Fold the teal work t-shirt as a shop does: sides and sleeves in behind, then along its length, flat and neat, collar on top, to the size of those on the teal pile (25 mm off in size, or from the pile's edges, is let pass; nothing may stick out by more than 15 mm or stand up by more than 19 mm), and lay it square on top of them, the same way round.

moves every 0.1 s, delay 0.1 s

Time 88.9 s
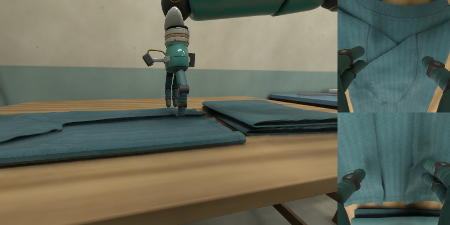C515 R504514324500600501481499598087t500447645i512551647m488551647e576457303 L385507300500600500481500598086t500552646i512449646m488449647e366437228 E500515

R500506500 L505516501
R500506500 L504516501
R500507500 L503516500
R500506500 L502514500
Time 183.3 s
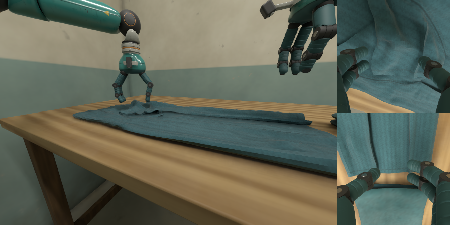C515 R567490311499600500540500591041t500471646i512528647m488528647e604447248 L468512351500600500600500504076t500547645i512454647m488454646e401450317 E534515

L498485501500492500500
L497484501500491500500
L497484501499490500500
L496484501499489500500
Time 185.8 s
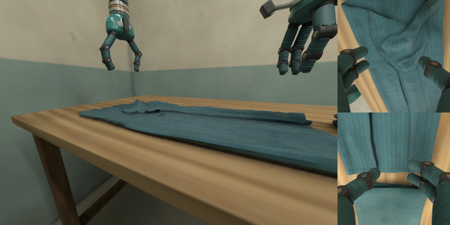C515 R567490311499600500540500591041t500471646i512528647m488528647e604446248 L460485353501600500569500572076t500547645i512454647m488454646e399444314 E534515

B498474524
B498471527
B498469530
B498467532
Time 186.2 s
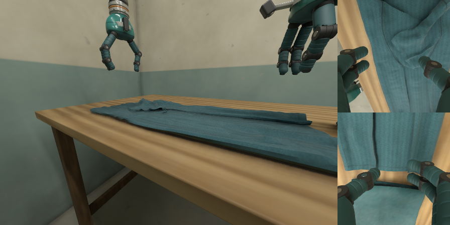C515 R567490311499600500540500591041t500471646i512528647m488528647e604446247 L460484353501600500569500572076t500547645i512454647m488454646e399444316 E534515

B498465534
B498464534
B497462535
B497462536
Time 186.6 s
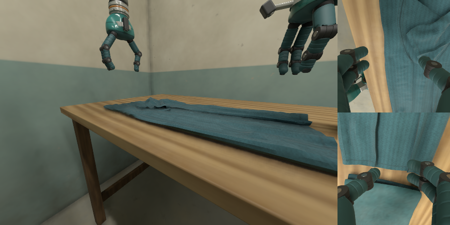C515 R567490311499600500540500591041t500471646i512528647m488528647e604446248 L460484353501600500569499572076t500547645i512454647m488454646e399444314 E534515

B498462537
B498462536
B498463535
B497465534
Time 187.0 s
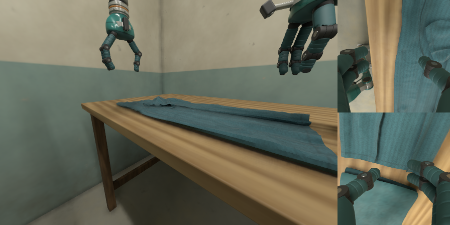C515 R567490311499600500540500591041t500471646i512528647m488528647e603446247 L460484353501600500569499572076t500547645i512454647m488454646e399444316 E534515

B497466533
B498468530
B498470528
B498473526
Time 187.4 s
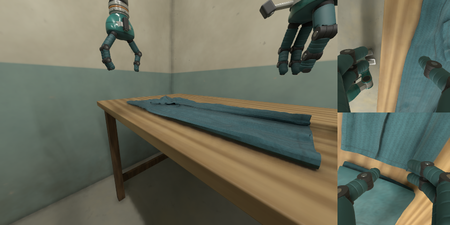C515 R567490311499600500540500591041t500471646i512528647m488528647e604447248 L460484353501600500569499572076t500547645i512454647m488454646e399444316 E534515

B498476523
B498480519
B499483516
B499487513
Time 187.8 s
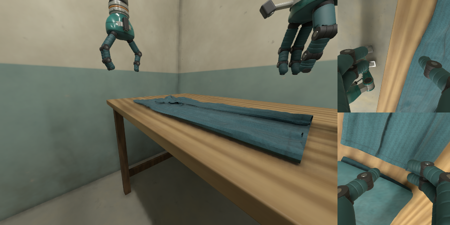C515 R567490311499600500540500591041t500471646i512528647m488528647e604447248 L460484353500600500569499572076t500547645i512454647m488454646e399444315 E534515

B499491509
B499495505
hold
hold
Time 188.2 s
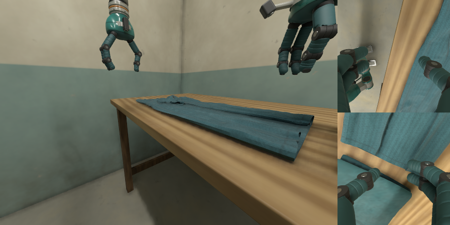C515 R567490311499600500540500591041t500471646i512528647m488528647e604447248 L460484353500600500569500572076t500547645i512454647m488454646e399445314 E534515

hold
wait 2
E495500
E477500
E449500
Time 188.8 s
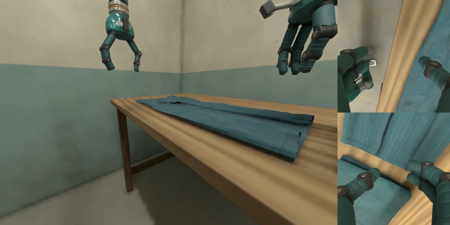C515 R566490311499600500540500592041t500471646i512528647m488528647e604447248 L459484353500600500569500572076t500547645i512454647m488454646e399445313 E534515

E416500
E386500
E365500
E354500
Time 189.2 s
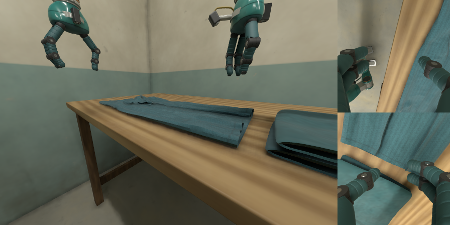C515 R536490327499600500511500599041t500471646i512528647m488528647e592447278 L422484335500600500544500590076t500547645i512454647m488454646e376445279 E517515

E354500
E367500
E391500
E424500
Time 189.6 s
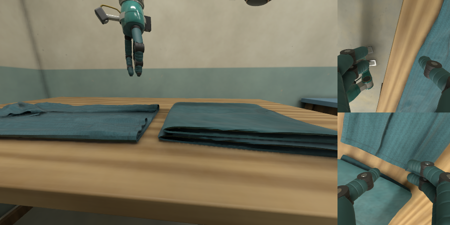C515 R468490329499600499450500587041t500471646i512528647m488528647e541447322 L371484268500600500483500599076t500547645i512454647m488454646e366445196 E481515

hold
hold
hold
hold
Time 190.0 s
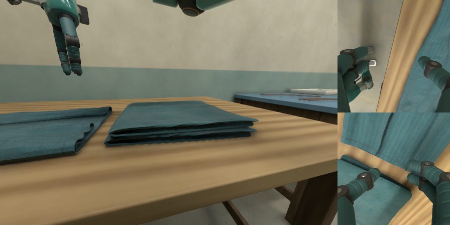C515 R442490317500600499430500571041t500471646i512528647m488528647e514447329 L363484233500600500459500591076t500547645i512454647m488454646e377445162 E466515

hold
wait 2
R500500503500502500500t500501500i500499500m500499500 L513501508500501500500t500494500i500507500m500507500
R499501506500503500500t500505499i500496499m500496499 L526502516t500489500i500512500m500512500
R499502509499504500500t500503500i500497500m500497500 L532502521500502500500t500489500i500512500m500512500
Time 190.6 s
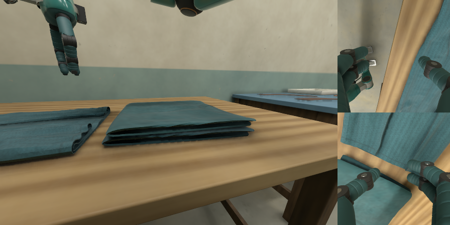C515 R441490317500600499430500572040t500471646i512528647m488528647e514447329 L365485234500600501458500591074t500546645i512455647m488455646e377445163 E466515

R499502509499504500500t500505499i500496499m500496499 L534502522501502500500t500488500i500512500m500512500
R499501509500505500500t500500501i500501500m500500501 L537503523501502500500t500488500i500511500m500512500
R499501510500505499500t500499500i500501500 L539503524501503500500t500498500i500502500m500502500
R499502511499506499500m500501500 L541504525500503500500t500494499i500505499m500505499
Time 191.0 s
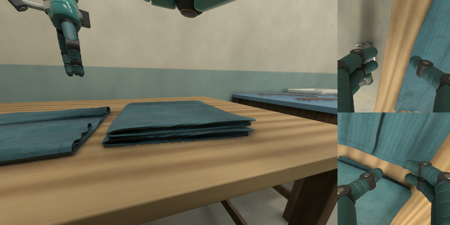C515 R441490321500600498435501576032t500475645i512524646m488525646e514447329 L380486243499600501461498592045t500531646i512470647m488470647e373450172 E466515

R499503511499506500500i500500501 L541505525500502500500t500499500i500501500m500501500e493510539
R499503511500506500500 L542505525501502500500t500495499i500504499m500504499e497504541
R499503511500506500500 L543505525501503500500t500498500i500502500m500502500e499500540
R499503511500506500500 L542506525501503500500t500498500m500501500e502496540
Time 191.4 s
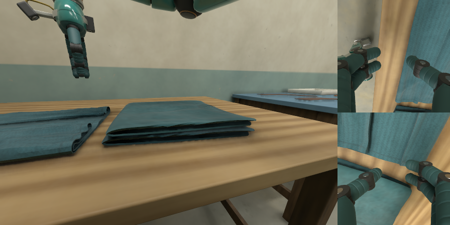C515 R440491326500600497442502582035t500473645i512526647m488525646e513448329 L398488254499600502464498593038t500528645i512473646m488473646e370454189 E466515

R499505512499506500500 L541506525501502500500t500495499i500504500m500503500e505495541
R499506512499506499500 L541507524501502500500t500499500i500501500m500500501e507499543
R499505511500505499500 L540507522501502500500t500496500i500503500m500503500
R499505510500505500500 L538507521501502500500t500502501i500499501m500500501
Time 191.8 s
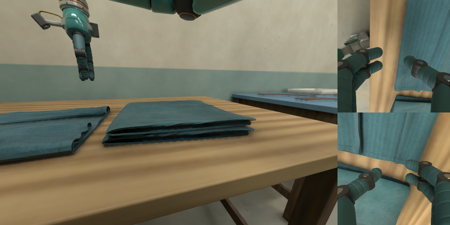C515 R440493331501600496450504586035t500473645i512525647m488526646e512449329 L416490265498600503468496595031t500524645i512476646m488475646e372453208 E466515

R499507510500506500500 L535508519501502500500
R499506511500506500500 L533508519501502500500m500499500
R499507510499505500500 L530509517t500502500
R499507510499505500500 L528509515501501500500
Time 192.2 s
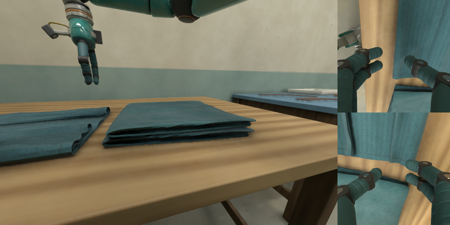C515 R439496336501600496457504590035t500473645i512525647m488526646e512450329 L432494274498600504471495596033t500525645i512475647m488475647e377455226 E466515

R499508509500504499500 L526509513501502500500
R499508508500504499500 L523510512
R499509507500504500500 L520510511501501500500
R500509506500504500500 L517509509
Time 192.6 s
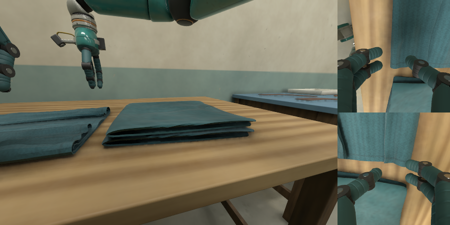C515 R439499340502600495464506593035t500473645i512525647m488526646e510452329 L443498280498600505473495596034t500526645i512475647m488475647e384457237 E466515

R500509506500503500500 L515509508501501500500
R499508506500503500500 L513510506
R500509505500503500500 L511510505
R500509504499503500500 L508509504e505502506
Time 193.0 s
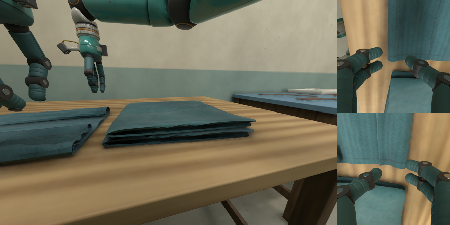C515 R438503342501600494468506595035t500473645i512525647m488526646e510454329 L449502284498600506474494596034t500526645i512475647m488475647e388459244 E466515

R500508504 L507509503501501500500e505501505
R499507503500501499500 L505509503
R500507503500502499500 L504509502
R500508502500502500500 L503508501
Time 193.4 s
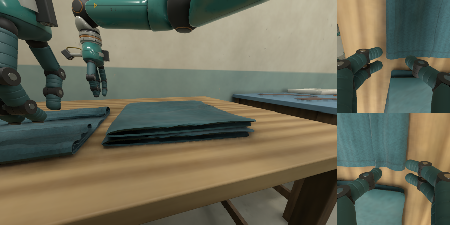C515 R438507344502600493472507596035t500473645i512525647m488526646e509456329 L453507285498600507474493596034t500526645i512475647m488475647e390461246 E466515

R500507502 L502507501
R500506502500501500500 L501507500
R500506501 L500507500
L500504500
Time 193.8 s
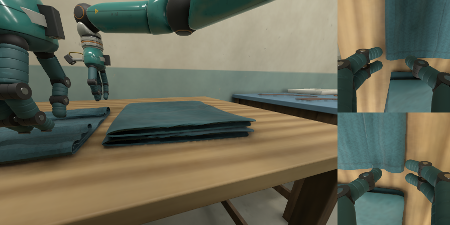C515 R438510345502600493474507596035t500473645i512525647m488526646e509458329 L454510286498600507474493596034t500526645i512475647m488475647e391462247 E466515

hold
hold
hold
R500503501 L500503500
R500506501 L500506501
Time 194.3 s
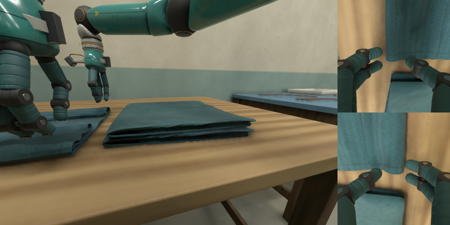C515 R438511345502600493474507596035t500473645i512525647m488526646e509458329 L454511286498600507474493596034t500526645i512475647m488475647e391463247 E466515

R500509500 L500509501
R500510500501500500500 L500510500
R501512500 L500512500499500499500
R501512500 L500512501
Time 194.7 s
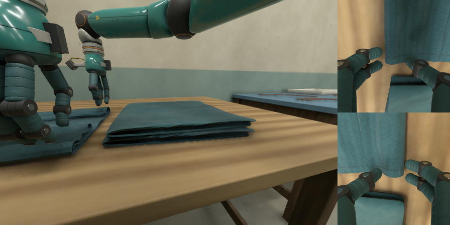C515 R438514345502600494474507596035t500473645i512525647m488526646e509460329 L454514286498600507474493596034t500526645i512475647m488475647e391465247 E466515

R500511500 L500511501
R500510500501500501500 L500511500
R500509500 L500509500499500500500
R501508500 L500507501
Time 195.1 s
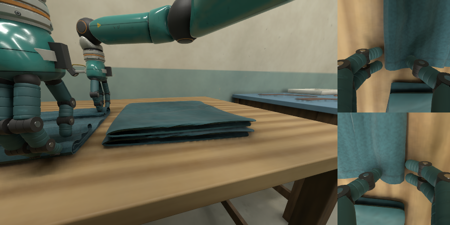C515 R438519346501600495474506596035t500473645i512525647m488526646e510462330 L454519286499600506474494596034t500526645i512475647m488475647e391468247 E466515

L500504500
hold
hold
hold
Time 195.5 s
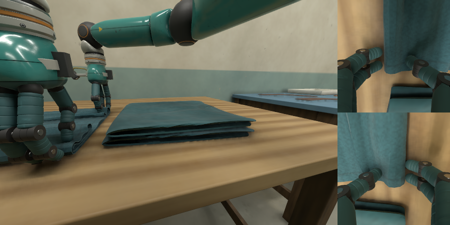C515 R439521346501600495474505596035t500473645i512525647m488526646e511463330 L454521286499600505474495596034t500526645i512475647m488475647e391470247 E466515

hold
R500501501 L500501501
R500502500
L500502500
R499502500 L500502500
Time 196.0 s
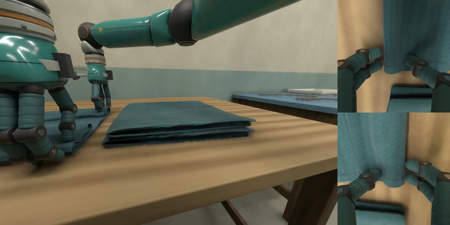C515 R439522346501600495474505596035t500473645i512525647m488526646e511464330 L454522287499600505474495596034t500526645i512475647m488475647e391470247 E466515

R499502500 L500502500
R500502500 L500502500
R500502500
R500502500 L500502500
hold
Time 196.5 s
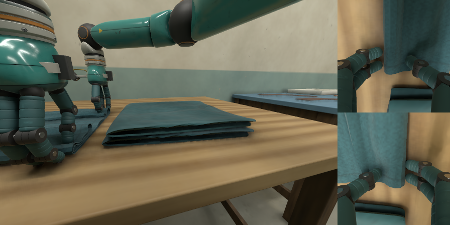C515 R439522346501600495474505596035t500474645i512525647m488526646e510464330 L454522287499600505474495596034t500526645i512475647m488475646e391470247 E466515

Ri500500499
hold
Rt500500501 Li500499499
hold
Rt500500501
Li500500501
R500502500t500505500i500497500m500496500 Lt500496501i500503501m500503501
R500502499t500506500i500496501 L500501501t500496500m500504500
R501502499t500506500m500496501 L500501502t500495500i500505500m500505500
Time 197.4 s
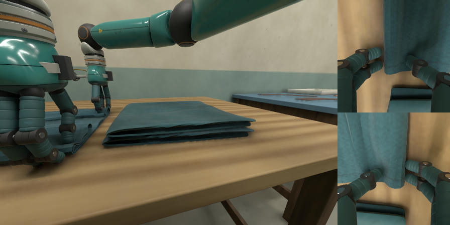C515 R439522345501600495474506596031t500476646i512524646m488524646e510464330 L454522287499600505474495596032t500525646i512476647m488476647e391470247 E466515

R501502499t500506499i500496500m500496500 L499502503t500494500i500505500m500505500
R501502498t500506500i500494500m500495500 L499501503i500505500m500505500
R500502498m500494500 L499501502t500495500i500505500m500505500
R500501498t500505500i500495500m500495500 L500502502t500494500i500505500m500505500
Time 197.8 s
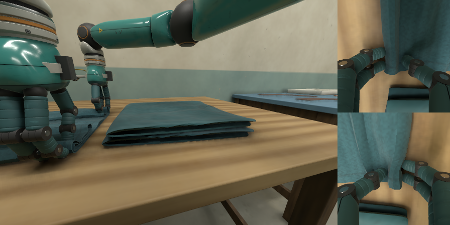C515 R439522344501600495474506596020t500482646i512519647m488519647e511464330 L454522288499600505474495596021t500520646i512481647m488482647e391470247 E466515

R501502498t500506500i500494500m500495500 L499502503t500494500i500506500m500505500
R501502499t500506500i500494500m500494500 Lt500494500i500506500m500505500
R501502499t500506500i500494500m500494500 L499502502t500494500i500506500m500506500
R501502498t500506499i500494499m500494499 L499502502t500498500i500506500m500506500
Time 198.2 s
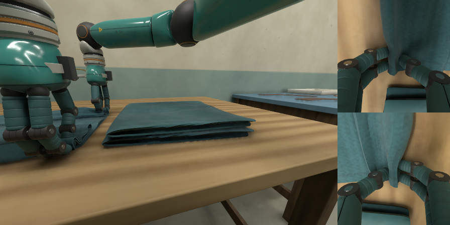C515 R439522343501600495474505596010t500487646i512514647m488514647e512464331 L454522289499600506474494596011t500515646i512487647m488487647e391470247 E466515

R501502498t500501499i500493499m500493499 L500502502i500506499m500506499
R501502498i500493499m500493499 L500502502t500500499i500507499m500506499
Ri500493499 Li500507499m500506499
Ri500493499m500493499 L499501501m500506500
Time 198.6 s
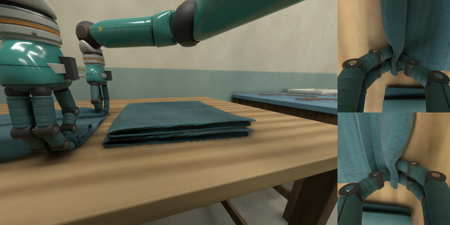C515 R439522342501600495474505596005t500487646i512509647m488509647e512464331 L454522290499600505474495596004t500514646i512492647m488492647e391470247 E466515

R500502500t500501500i500493499m500493499 Li500506500m500506500
Ri500493499m500493499 Li500506499m500506499
Ri500497499m500497499 Lt500496499i500504498m500504498
Rt500508497i500493497m500494497 L500502501t500490496i500507496m500507496
Rt500513495i500489495m500490495 Lt500485494i500510494m500511494
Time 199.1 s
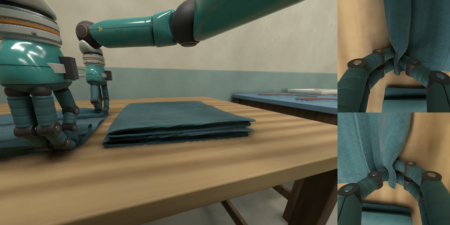C515 R439522343501600495474505596004t500486646i512506648m488506648e512464331 L454522290499600505474495596002t500515646i512496647m488495647e391470247 E466515

Rt500516493i500487494m500488494 Lt500485494i500511495
L500501500
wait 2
R500497500 L500496500
R500491500 L500490500
R501486501501500500500 L500485500
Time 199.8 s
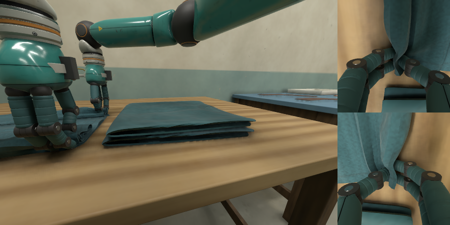C515 R439521342501600495474505596001t500487646i512506647m488505647e512464331 L454522290499600505474495596001t500514645i512496647m488496647e392470247 E466515

R501483501 L500483500499500500500
R502482500501500500500 L501482500
R503482500 L503482501499500500500
R504481501501500500500 L505481501
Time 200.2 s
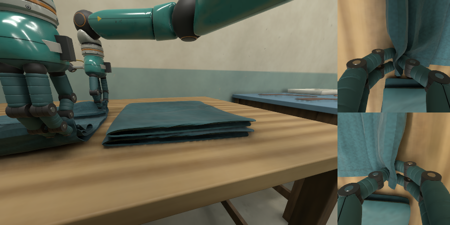C515 R440515343501600496474504597001t500487646i512505647m488505647e513460331 L454515290499600504474496597001t500514645i512496647m488496647e392466248 E466515

R506482502 L506481501499500500500
R507483502501500500500 L507482501
R508484502 L508485501499499500500
R509486503501500500500 L509486502498499500500e507484505
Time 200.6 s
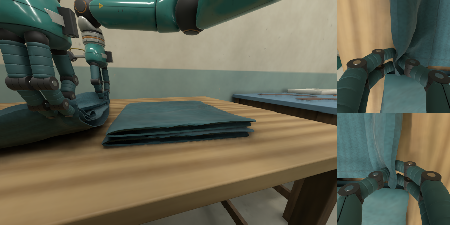C515 R442507343501600497474503597001t500487646i512505647m488505647e515456331 L456506290499600503474497597001t500514645i512496647m488496647e394461250 E466515

R510487503501500500500 L509487503e507480504
R511489502501500500500 L509489502e506484503
R510491502501500500500 L509492501499500499500e507490504
R509493502 L509493502e506494504
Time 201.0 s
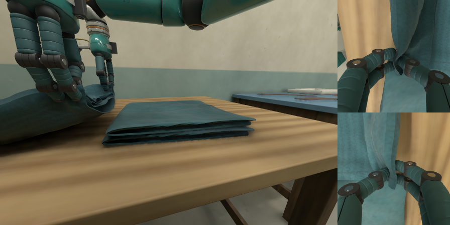C515 R447501344501600499474501597001t500487646i512505647m488505647e519453333 L460501291499600501474499596001t500514645i512496647m488496647e398454252 E466515

R508496502 L508496502
R505498501 L505497501
R502498500501500500500
R500500500
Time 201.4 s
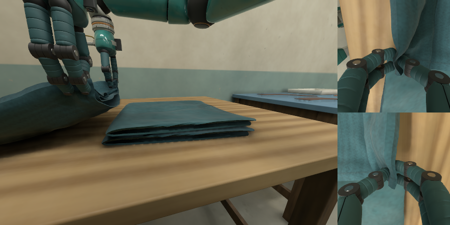C515 R450499345501600499474501597001t500487646i512505647m488505647e522452334 L463498291500600500474500596001t500514645i512496647m488496647e400452254 E466515

R499500500500500500500
hold
hold
hold
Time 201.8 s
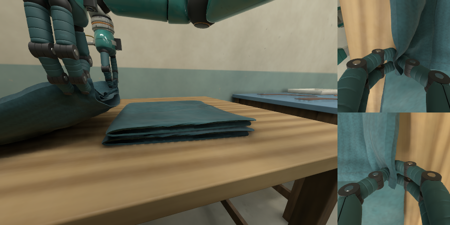C515 R450498345501600500474500597001t500487646i512505647m488505647e522452333 L463498291500600500474500596001t500514645i512496647m488496647e400452254 E466515

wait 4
B499498500
B498493500
B496488500
R502500501 B494483500
B492478500
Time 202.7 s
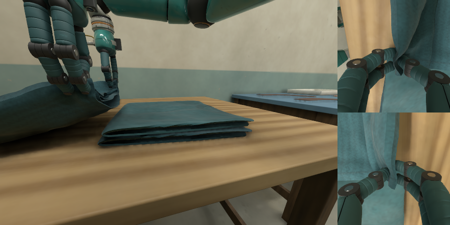C515 R450499345501600500474500597001t500487646i512505647m488505647e523452334 L463498291500600500474500596001t500514645i512496647m488496647e400452254 E466515

B491474500
B489471500
B488469500
B488467500
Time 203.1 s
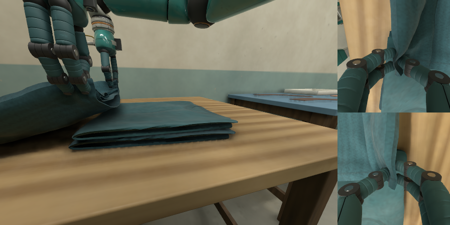C515 R450499345501600500474500597001t500487646i512505647m488505647e523452333 L463498291500600500474500596001t500514645i512496647m488496647e400452254 E466515

B488465500
B487463500
B487463500
B487464500
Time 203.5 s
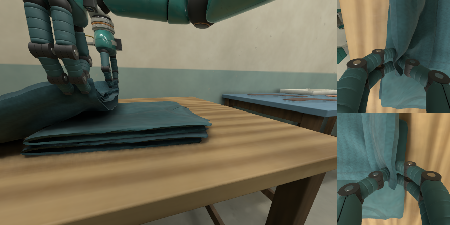C515 R450499345501600500474500597001t500487646i512505647m488505647e523452333 L463498291500600500474500596001t500514645i512496647m488496647e400452254 E466515

B488466500
B488468500
B489470500
B490472500
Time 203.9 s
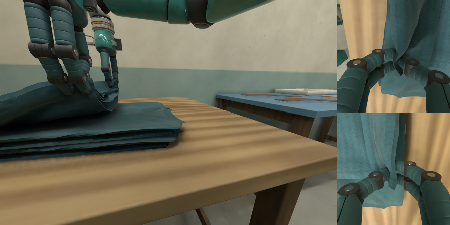C515 R450499345501600500474500597001t500487646i512505647m488505647e524452334 L463498291500600500474500596001t500514645i512496647m488496647e402452254 E466515

B492476499
B493481499
B495486500
B497490501
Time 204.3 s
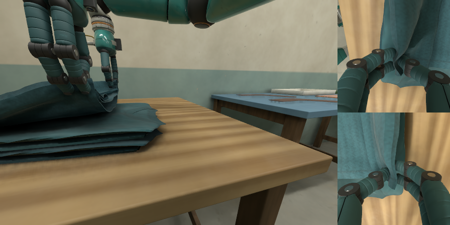C515 R450499345500600500474500597001t500487646i512505647m488505647e522452333 L463498291500600500474500596001t500514645i512496647m488496647e400452254 E466515

L499500500
hold
hold
hold
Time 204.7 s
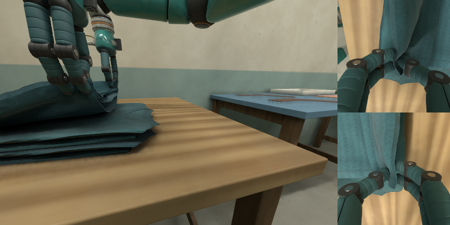C515 R450499345501600500474500597001t500487646i512505647m488505647e522452333 L463498291500600500474500596001t500514645i512496647m488496647e400452254 E466515

hold
hold
hold
hold
R504502501 L503502501
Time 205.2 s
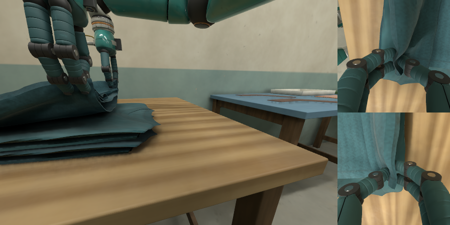C515 R450499345501600500474500597001t500487646i512505647m488505647e522452334 L463498291500600500474500596001t500514645i512496647m488496647e400452254 E466515

R507504501 L507504501
R510505502500501500500 L510506502500501500500
R511506503 L510506502
R512507503499501500500 L511507502501501500500
